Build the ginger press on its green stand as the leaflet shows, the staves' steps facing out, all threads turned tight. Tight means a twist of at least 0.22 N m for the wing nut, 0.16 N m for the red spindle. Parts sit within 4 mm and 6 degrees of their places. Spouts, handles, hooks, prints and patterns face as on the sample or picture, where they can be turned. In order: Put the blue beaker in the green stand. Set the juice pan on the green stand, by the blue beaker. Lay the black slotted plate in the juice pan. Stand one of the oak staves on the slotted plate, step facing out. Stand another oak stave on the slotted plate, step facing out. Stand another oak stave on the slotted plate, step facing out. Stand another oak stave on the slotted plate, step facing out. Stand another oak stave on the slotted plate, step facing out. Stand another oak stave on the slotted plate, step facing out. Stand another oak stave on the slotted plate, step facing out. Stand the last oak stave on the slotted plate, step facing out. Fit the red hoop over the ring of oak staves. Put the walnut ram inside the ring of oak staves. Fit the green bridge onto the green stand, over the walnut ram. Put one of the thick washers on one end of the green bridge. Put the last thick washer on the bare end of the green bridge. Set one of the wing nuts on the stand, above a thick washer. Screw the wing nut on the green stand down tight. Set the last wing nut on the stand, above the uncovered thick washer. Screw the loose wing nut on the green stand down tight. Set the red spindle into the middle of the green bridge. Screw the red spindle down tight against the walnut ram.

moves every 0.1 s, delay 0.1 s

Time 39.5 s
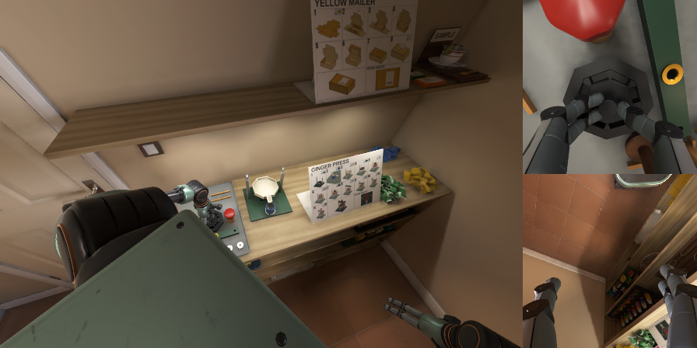C548 R614666254517597519425500566126t500425646i512574647m488574647e558630182 L438700356500600500492500400016t500517645i512484646m488484646e401596302 E541548

L499483501500501500500
L497474508500506500500
L494468516500511500500
L492470523500516500500
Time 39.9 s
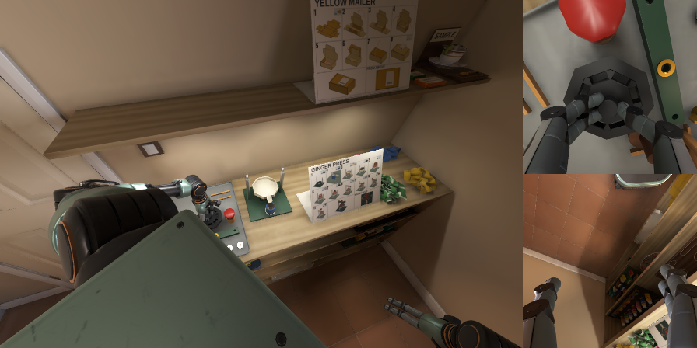C548 R614666254517597519425500566126t500425646i512574647m488574647e558630182 L437693358500600500487500401016t500517645i512484646m488484646e399589306 E541548

L492476527500519500500
L496480526500520500500
L502483520501520500500
L512484513501520500500
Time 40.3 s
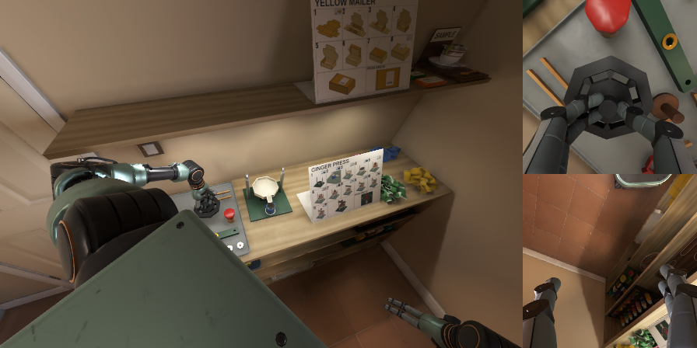C548 R614666254517597519425500566126t500425646i512574647m488574647e558630182 L435684369500600499461500408016t500517645i512484646m488484646e399579314 E541548

L521485506500520500500
L530485501500520500500
L534486497501520500500
L539487493501520500500
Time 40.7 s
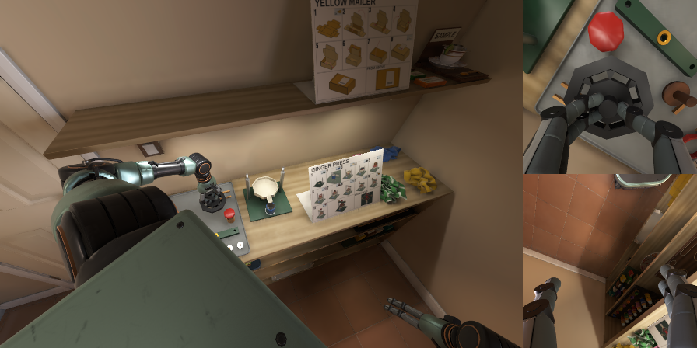C548 R614666254517597519425500566126t500425646i512574647m488574647e558630182 L444678372500600500437500422016t500517645i512484646m488484646e401581316 E541548

L544487490500520500500
L548486488500520500500
L549487487500519500500
L551487485500520500500
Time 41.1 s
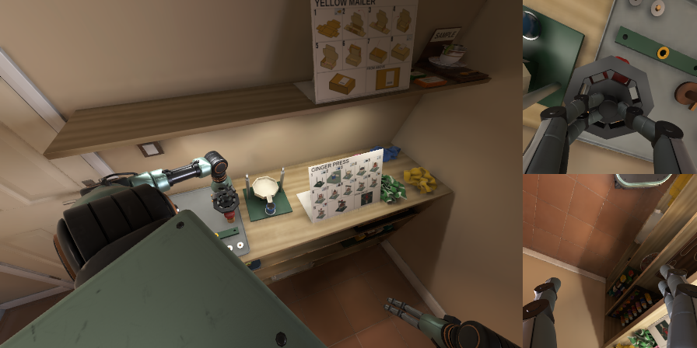C548 R614666254517597519425500566126t500425646i512574647m488574647e558630182 L462673368500600500417500444016t500517645i512484646m488484646e407594313 E541548

L553488484500520500500
L554488484500520500500
L553488486500519500500
L553488488500520500500
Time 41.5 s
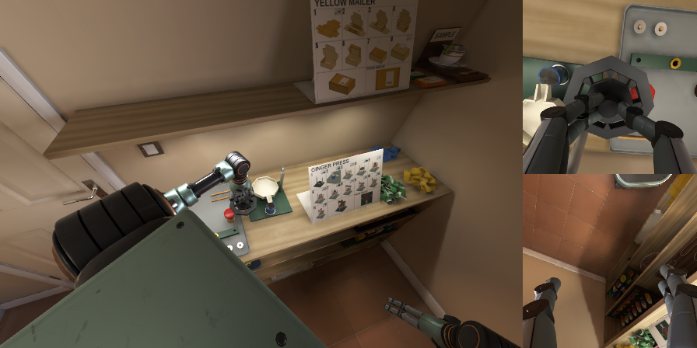C548 R614666254517597519425500566126t500425646i512574647m488574647e558630182 L484669362500600500405500469016t500517645i512484646m488484646e423612309 E541548

L552490491500520500500
L548492496500519500500
L544494502500517500500
L533497513500514500500
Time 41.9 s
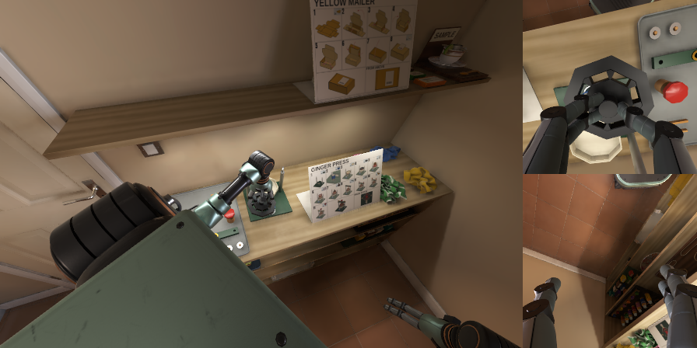C548 R614666254517597519425500566126t500425646i512574647m488574647e558630182 L504665360500600499400500497016t500517644i512484646m488484646e448624304 E541548

L520501523501510499500
L508507536501507499500
L499512545500505499500
L492514551500503500500t500476489
